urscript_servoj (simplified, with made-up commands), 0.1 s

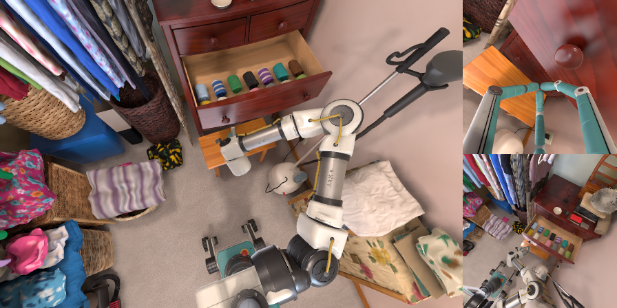R joints 129 35 -129 123 -136 73 -3, 660 -181 779, 74 -19 -65, 8 -93 36, 4, tips 0 -8 200, 7 4 200, -7 4 199. Torso joints 179. Base. Camera 235 -24 1669, 34 -12 -93, -34 -94 0
servoj([2.2547, 0.6178, -2.2455, 2.1447, -2.3812, 1.2767, -0.0490])
rq_move(249)
set_thumb([0.000, -0.008, 0.200])
set_index([0.007, 0.004, 0.200])
set_middle([-0.007, 0.004, 0.199])
set_torso([0.179])
set_base([0.000, 0.000, 0.0000])

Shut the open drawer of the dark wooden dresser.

servoj([2.3192, 0.8265, -2.2198, 2.1306, -2.3179, 1.2168, -0.2483])
rq_move(250)
set_middle([-0.007, 0.004, 0.200])
set_torso([0.177])
set_base([0.000, 0.000, -0.0001])
